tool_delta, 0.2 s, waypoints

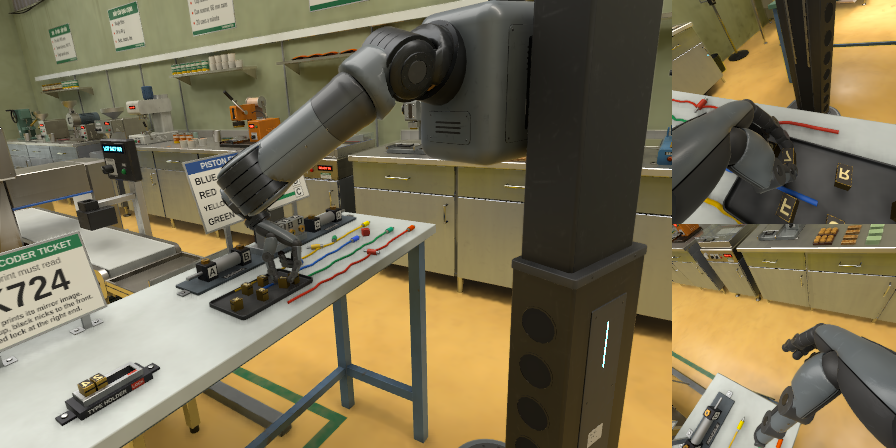R 305 98 1383, -73 68 4, 40 38 83, 96, tips 17 -13 122, 29 106 123, 6 107 125, -18 107 121. L -153 416 948, -6 93 -36, -99 -9 -7, 6, tips 16 -30 123, 25 -62 124, 6 -44 73, -13 -40 65. Base. Camera 445, -2 30 95, 100 8 0

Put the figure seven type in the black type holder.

R501500500 L514506473500500500494t502486496i499513496m500500495r500500495 B500500500
